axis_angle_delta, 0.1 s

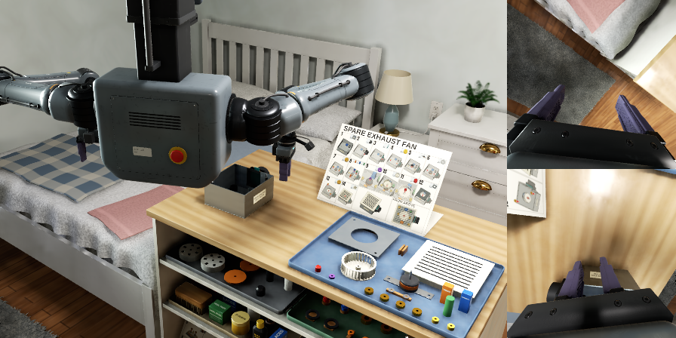R 445 -257 141, 1 0 -100, -100 8 -1, 32. L 331 401 182, 1 0 -100, 0 -100 0, 94. Base. Camera -1273 -488 1004, 88 18 -44, 20 -98 2

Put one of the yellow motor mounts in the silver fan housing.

right position: -3.8 -3.7 -0.4; rotation: -0.03 0.10 1.00 5.0
left position: 0.0 0.0 0.0; rotation: 0.95 0.31 -0.07 0.1
